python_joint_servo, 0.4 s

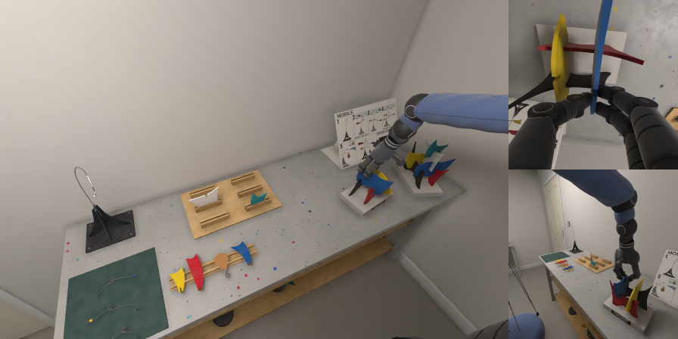R joints 92 69 -118 80 -52 8 -6, 767 -711 170, 20 10 -97, -33 95 3, 0, tips 0 -11 176, 15 11 177, -15 11 177. Torso joints 903. Base. Head -15 43. Camera 136 -33 924, 70 -18 -69, -26 -97 -1
arm.servo_j([1.614, 1.213, -2.056, 1.391, -0.908, 0.142, -0.107])
arm.gripper.move(0.000)
arm.move_thumb(0.000, -0.011, 0.176)
arm.move_index(0.015, 0.011, 0.177)
arm.move_middle(-0.015, 0.011, 0.177)
torso.move(0.903)
base.move(0.000, 0.000, 0.000)
head.move(-0.261, 0.751)

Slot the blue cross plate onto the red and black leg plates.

arm.servo_j([1.595, 1.207, -2.055, 1.384, -0.891, 0.141, -0.106])
arm.move_thumb(0.000, 0.008, 0.167)
arm.move_index(0.015, -0.006, 0.169)
arm.move_middle(-0.015, -0.009, 0.168)
